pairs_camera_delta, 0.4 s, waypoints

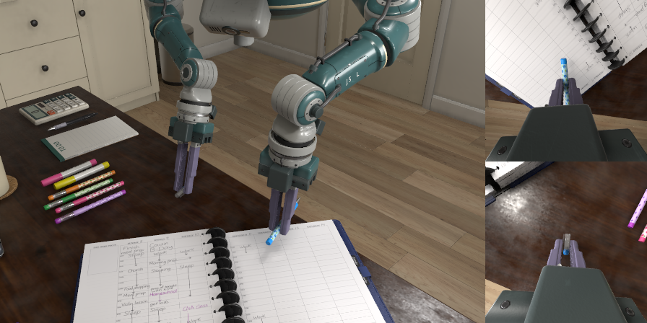R -121 51 1005, -16 97 20, -89 -23 40, 12. L 60 103 805, -7 82 57, -89 -31 34, 8. Camera 595, -2 -85 -53

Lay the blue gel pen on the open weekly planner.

R: position x=+0 y=+7 z=+4 rotation rx=-0.1 ry=+0.0 rz=+0.0 grip=+12 | L: position x=+43 y=+37 z=+1 rotation rx=-3.0 ry=+2.7 rz=-4.3 grip=-8
